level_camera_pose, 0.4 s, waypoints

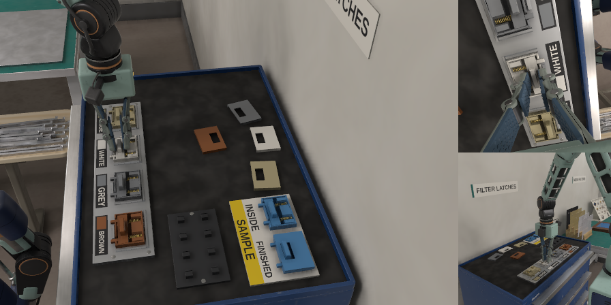R -213 675 782, 1 100 0, -98 1 -20, 16. Camera 716, 2 67 74, 100 -2 0
R447669445501600500402501480016

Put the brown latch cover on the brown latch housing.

R449665446501600501402501480056
